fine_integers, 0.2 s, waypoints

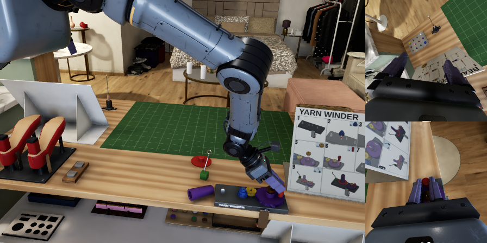R 386 -632 73, 20 -70 -68, -96 -28 1, 19. L 532 336 411, 51 24 -82, -34 -83 -45, 94. Base. Camera -446 -650 661, 83 36 -43, 41 -91 2
38635,-63191,7314,20071,-15042,8622,1925,53250,33550,41083,-26148,6442,-6523,9400,0,0,0

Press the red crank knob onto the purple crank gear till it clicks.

38733,-63213,7114,20068,-15043,8621,0,53243,33546,41073,-26147,6444,-6514,9400,4,2,1
